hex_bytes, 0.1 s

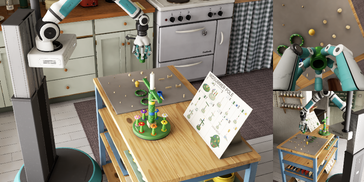R 28 1060 2262, 0 100 1, 95 0 32, 29, tips 0 -23 146, 21 -7 145, 13 19 146, -13 18 145, -21 -7 145. Base. Camera 2073, 0 50 86, 100 1 0

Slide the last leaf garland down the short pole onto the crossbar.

7017A876C800800800E788008008008008008008008008007ED7F9808800800800800800800
